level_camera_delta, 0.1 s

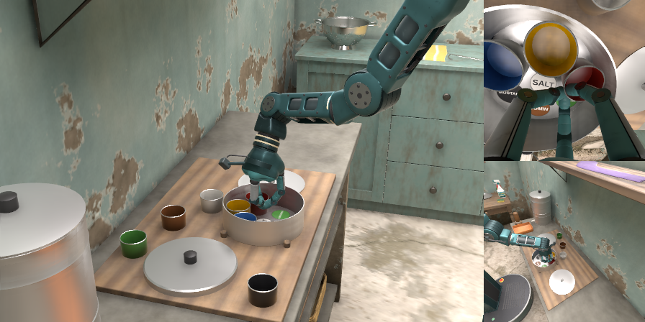R 47 704 1262, 2 99 13, 53 -12 84, 0, tips 0 -4 148, 9 5 151, -4 2 148. Base. Camera 758, 0 42 91, 100 1 0

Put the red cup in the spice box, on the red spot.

R500500500500500500506t502501499i472484476m514503494 B500500500
